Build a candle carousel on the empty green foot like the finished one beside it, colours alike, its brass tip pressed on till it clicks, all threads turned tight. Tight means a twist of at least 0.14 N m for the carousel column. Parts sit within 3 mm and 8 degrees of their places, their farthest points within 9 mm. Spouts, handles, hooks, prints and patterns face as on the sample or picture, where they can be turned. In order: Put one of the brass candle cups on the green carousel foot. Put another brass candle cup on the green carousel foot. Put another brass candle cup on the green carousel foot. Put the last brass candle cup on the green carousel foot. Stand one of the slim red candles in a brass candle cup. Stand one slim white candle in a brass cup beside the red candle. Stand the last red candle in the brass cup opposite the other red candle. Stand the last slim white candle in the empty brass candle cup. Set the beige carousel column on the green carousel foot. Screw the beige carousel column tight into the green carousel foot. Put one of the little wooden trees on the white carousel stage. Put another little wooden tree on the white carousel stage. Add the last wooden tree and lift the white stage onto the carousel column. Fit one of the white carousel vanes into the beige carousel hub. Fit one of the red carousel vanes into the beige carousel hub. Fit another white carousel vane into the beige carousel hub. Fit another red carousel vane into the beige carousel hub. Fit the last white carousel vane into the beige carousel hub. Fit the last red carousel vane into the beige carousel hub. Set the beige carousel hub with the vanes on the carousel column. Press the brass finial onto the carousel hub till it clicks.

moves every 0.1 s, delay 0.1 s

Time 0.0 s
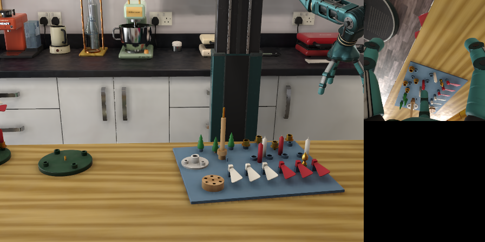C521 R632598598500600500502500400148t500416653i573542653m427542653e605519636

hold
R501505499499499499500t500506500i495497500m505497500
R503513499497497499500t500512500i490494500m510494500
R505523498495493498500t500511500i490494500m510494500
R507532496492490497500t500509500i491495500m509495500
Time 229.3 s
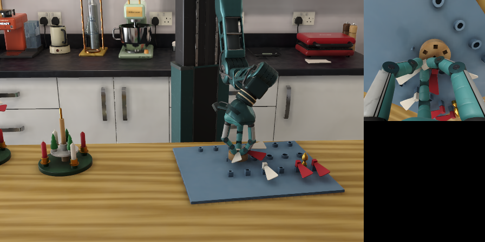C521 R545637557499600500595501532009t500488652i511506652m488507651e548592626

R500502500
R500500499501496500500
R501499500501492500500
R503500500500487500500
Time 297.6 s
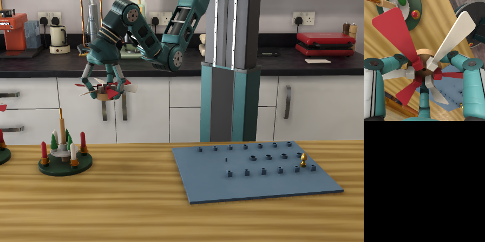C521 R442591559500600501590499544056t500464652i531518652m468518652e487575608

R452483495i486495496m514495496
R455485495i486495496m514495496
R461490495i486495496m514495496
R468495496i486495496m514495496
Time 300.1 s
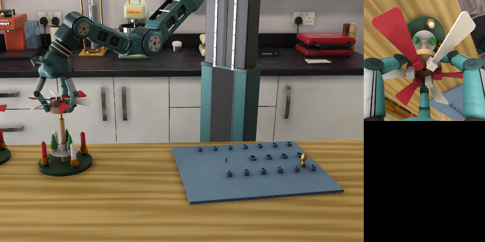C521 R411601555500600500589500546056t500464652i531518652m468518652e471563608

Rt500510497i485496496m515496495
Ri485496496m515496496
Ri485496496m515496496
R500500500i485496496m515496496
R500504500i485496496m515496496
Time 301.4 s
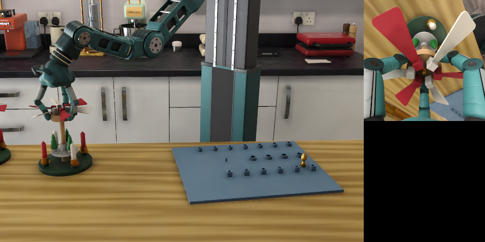C521 R411608555500600500589500546056t500463652i531518652m468518652e472565609

R500501500i485496496m515496496
Rt500507498i489497497m512497497
Rt500503499i496499499m504499499
R500500500t500499500i501500500m499500500
Rt500499500i501501500m499501500
Rt500498500i502501500m499501500
R500499500t500498500i502501500m498501500
Rt500495500i505503500m496503500
R500498500
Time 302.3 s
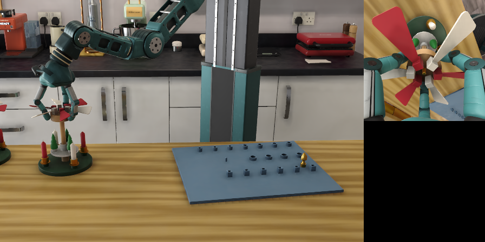C521 R411608555500600500589500546061t500461652i533519652m466520652e472565609

R500496500
R500490500m498501501
R501483500
R507474499
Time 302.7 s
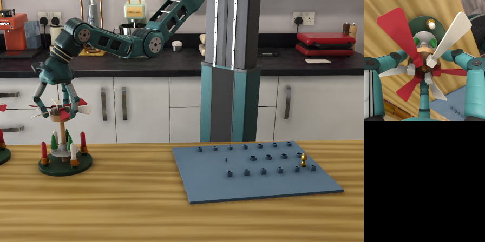C521 R411605555500600500589500546070t500457652i537522652m462522652e472564608

R517470497500499500500
R533478495500498500500
R547491493500497500500
R554500493500496500500
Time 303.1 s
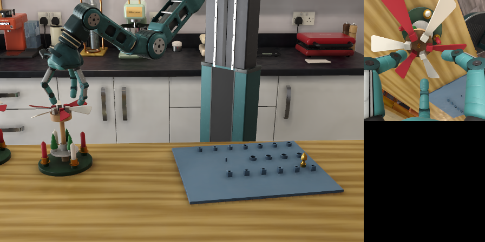C521 R421595554500600500588501547071t500457652i538522652m462522653e475565607

R555503493501497499500
R554505494501497499500
R553507495500497499500
R553508495500497499500
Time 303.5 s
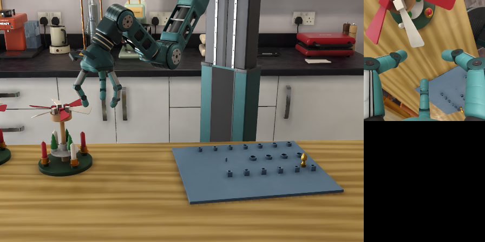C521 R445596551499600500586501552071t500457652i538522652m462522653e487574607

R553507495501497500500
R554508496501497500500
R554509496500497499500
R553509496500496499500
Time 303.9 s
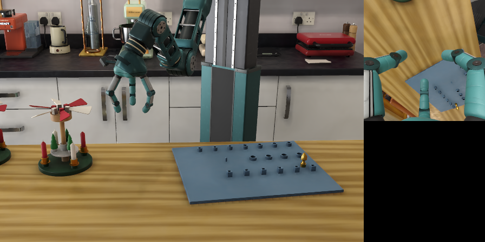C521 R468599549499600500583501555071t500457652i538522652m462522653e500580608

R553508497500496499500
R553509498500497500500
R553510498500497500500
R553510497500497499500
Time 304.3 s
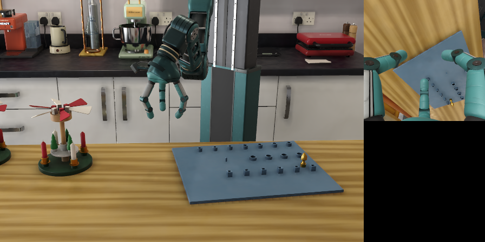C521 R491603547499600499580501559071t500457652i538522652m462522653e512584610

R554510497501497499500
R553510498501497499500
R553510499500497500500
R553511499500497500500
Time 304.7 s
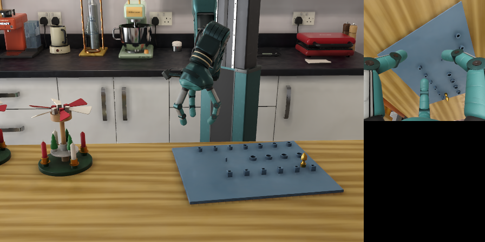C521 R514607546500600500578500563071t500457652i538522652m462522653e522586612

R552511499500497499500
R553511500500497499500
R553511500500496500500
R553511500500496500500
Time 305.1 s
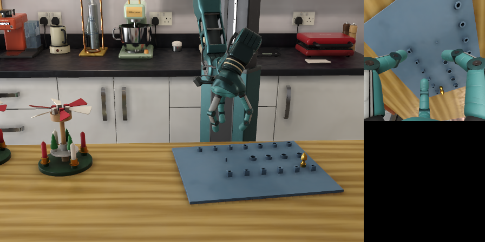C521 R537612546500600500575500567071t500457652i538522652m462522653e532586613

R552511500500497499500
R553512501500497499500
R553512501500497499500
R552513502500497499500
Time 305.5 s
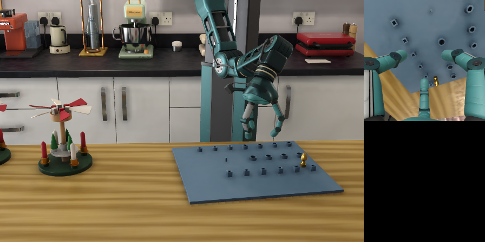C521 R560617546499600500571500570071t500457652i538522652m462522653e542583613

R551514502500497499500
R549514502500497500500
R546514502499497500500
R539514502499497499500
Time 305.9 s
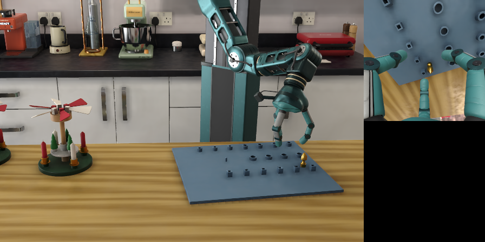C521 R581624547499600500568500573071t500457652i538522652m462522653e553577612

R530513502500498499500
R519511502
R511509501500499499500
R504506500
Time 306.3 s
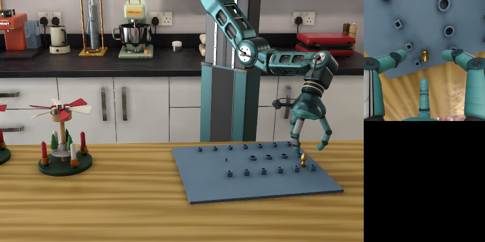C521 R593629547500600500566500575071t500457652i538522652m462522653e561572610

hold
hold
hold
R500508500t500505501i496498501m505497500
R500515501t500510501i491495501m510494500
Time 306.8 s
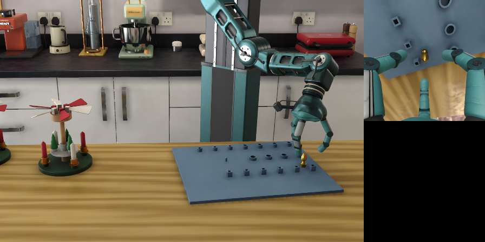C521 R594630547500600500566500575071t500457652i538522652m462522653e561571610

R500517501t500512500i490494500m511494499
R500515500t500513500i489494500m511494500
R500508500t500512500i489494500m511494500
Rt500503499i496498499m503498499
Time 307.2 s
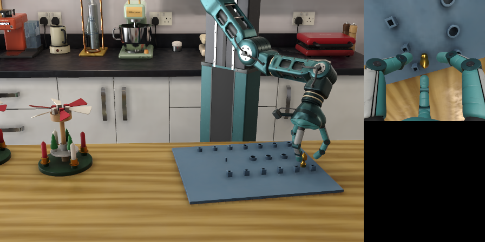C521 R594637547500600500566500575047t500469653i528516653m472516652e562571610

R500500500t500507498i491495497m509495497
Rt500502500i497498500m503498500
Rt500503500i497498500m503498500
Rt500504498i495497498m505497498
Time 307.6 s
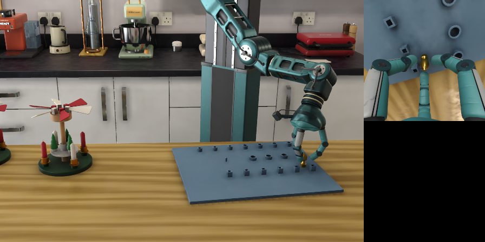C521 R594637547500600500566500575029t500477652i520511651m480511651e562571610

Rt500504501i498499501m502499501
Rt500504501i497498501m506496501
R500501500m501500502
Rt500505500i496498500m504498500
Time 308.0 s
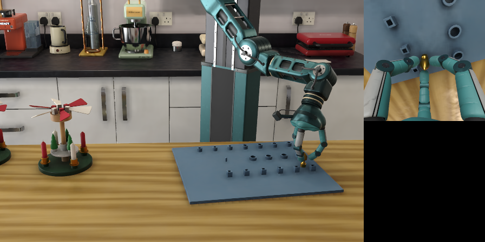C521 R594637547500600500566500575022t500481652i517510652m483510652e562571610

Ri496498500m503498500
Rt500503498i496498498m504497498
Rt500506496i491495495m510494495
Rt500511494i485492491m515491491
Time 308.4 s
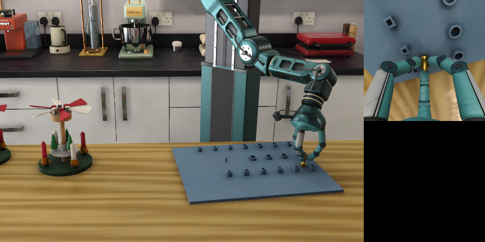C521 R594638547500600500566500575016t500484653i515508653m486508653e562571610

R499497501t500512494i485491491m515491491
R496490501t500511495
R490483501500501500500
R476478500500503500500
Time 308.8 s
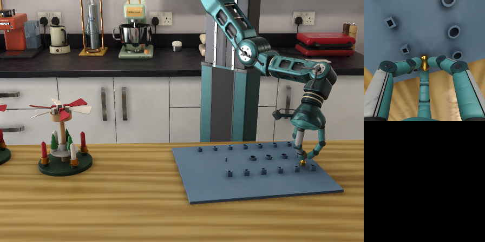C521 R593636548500600500566500575013t500485651i514508651m488507652e561572610

R462477501500504500500
R453478502500504500500
R449479502500503501500
R447480502500504501500
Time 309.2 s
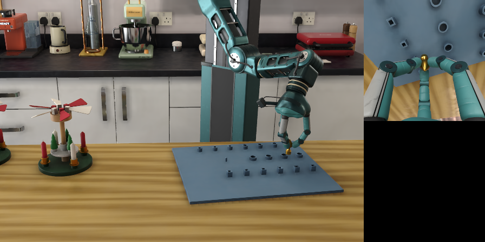C521 R579626548501600500569500572013t500485651i514508651m488507652e552579614

R447481502501504500500
R447482502501504500500
R447483501500504501500
R446484502500504501500
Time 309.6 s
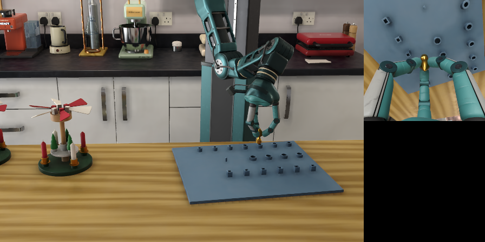C521 R556618549501600500573499568013t500485651i514508651m488507652e541585616

R446484502500504501500
R446485502500504501500
R447485501500504500500
R446485502500504500500
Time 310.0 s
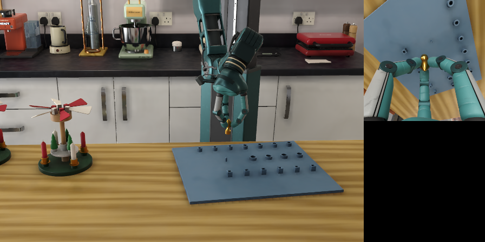C521 R533611550500600500577500564013t500485651i514508651m488507652e531587616

R446485502500504501500
R446486502500504501500
R446486502500504500500
R445486502500504500500
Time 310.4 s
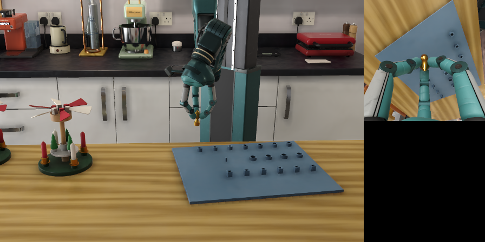C521 R510605551500600500581500559013t500485651i514508651m488507652e522587614

R446486502500504501500
R446487502500504501500
R446487501500504501500
R446487502500504500500
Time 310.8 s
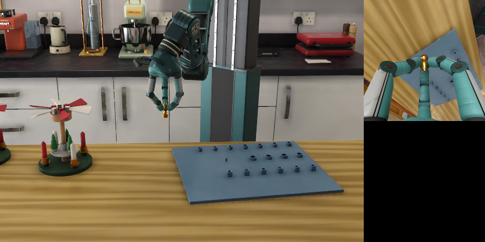C521 R486599552500600500584500554013t500485651i514508651m488507652e511584611

R446487502500504500500
R445487502500504501500
R445488502500504501500
R445488502500504500500
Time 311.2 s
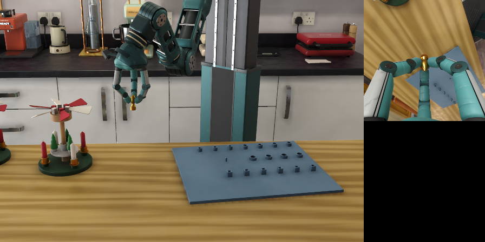C521 R462594553500600500587500549013t500485651i514508651m488507652e498579607

R445489502500504500500
R445489502500504501500
R446490502499504501500i486490492m515491491
R448492502499504501500t500510496i486490492
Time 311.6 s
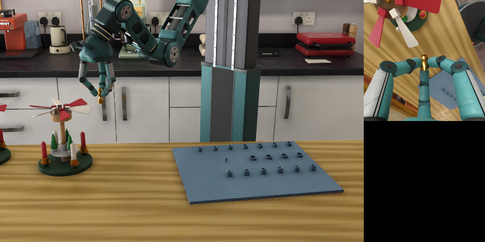C521 R438589554501600501590499544013t500485651i514508651m488507652e484570605

R451494502500503501500i486490492
R459496502500503501500i486490491
R468499501i486490491
R479503500499502501500t500510495i486490491
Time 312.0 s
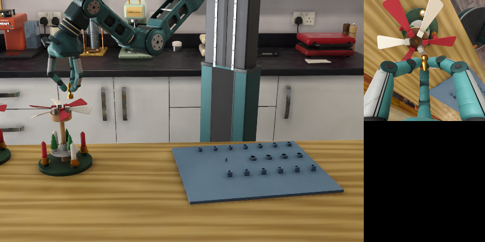C521 R418586555501600501592499539013t500485652i513508652m488507652e472560604

R488505500i486490491
Ri486490491
R499501500500500500500i486490491
Ri486490491
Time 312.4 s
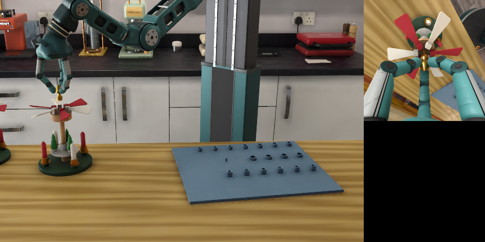C521 R411588555500600500593500537013t500485652i513508651m488507652e469558605

Ri486490491
R500502500i486490491
R500507500i486490491
R500512499500500499500i486490491
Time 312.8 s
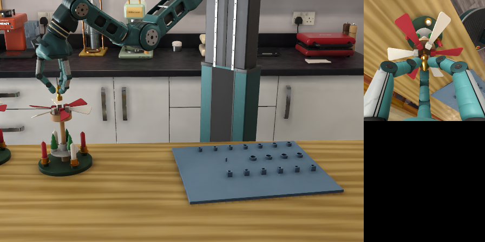C521 R411588555500600500593500537013t500485652i513508651m488507652e469558605

R500513499i486490491
R500511500i486490492
R500508500i486490492
R500507500i486490491
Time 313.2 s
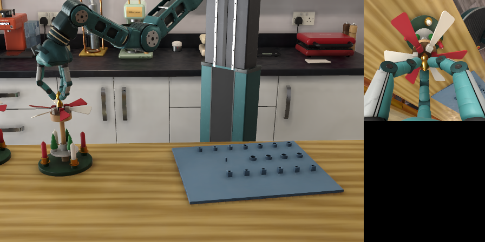C521 R411593555501600500593499537013t500485652i513508651m488507652e470559605

R500506500i486490491
R501505500i486490491
Ri486490491
R500501500i486490491
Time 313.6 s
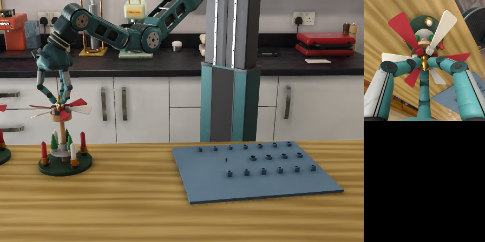C521 R411596555501600500593499537013t500485652i513508652m488507652e470560606

Ri487490491
Ri487489491
Ri487489492
Ri487489492
Ri487489492
Ri487489492
